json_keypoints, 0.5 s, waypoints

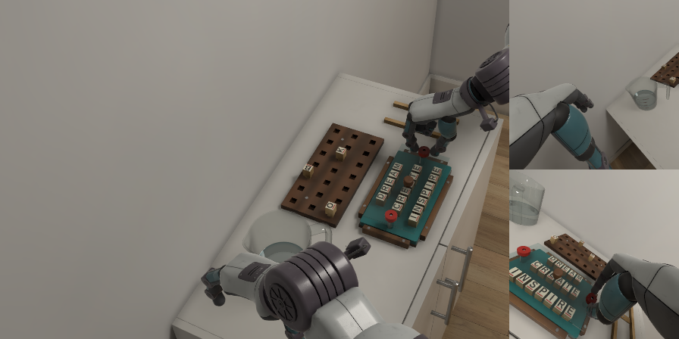R 619 -50 70, 4 3 -100, 96 29 5, 11, tips 20 36 153, 24 79 155, 9 55 87. L 537 570 307, 0 1 -100, -100 0 0, 119, tips 22 14 152, 30 -130 154, 6 -130 154. Camera 138 923 1242, 48 -45 -75, -76 -64 -9
{"right": {"points": [613.5, -53.9, 189.9, 604.0, -54.6, 69.3, 633.2, -45.7, 70.8], "thumb": [20.1, 36.2, 153.3], "index": [23.9, 79.1, 155.2], "middle": [9.0, 55.3, 86.8]}, "left": {"points": [537.3, 569.1, 427.1, 467.9, 570.2, 307.1, 606.9, 570.0, 307.2], "thumb": [21.5, 13.7, 151.9], "index": [29.9, -129.7, 153.6], "middle": [5.8, -130.2, 154.5]}}

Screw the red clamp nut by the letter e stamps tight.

{"right": {"points": [613.4, -53.9, 189.8, 608.9, -53.0, 69.4, 628.4, -47.1, 70.5], "thumb": [2.8, 43.8, 152.9], "index": [40.8, 71.7, 154.8], "middle": [9.0, 55.3, 86.1]}, "left": {"points": [537.2, 569.2, 427.1, 467.8, 570.2, 307.1, 606.8, 570.0, 307.1]}}
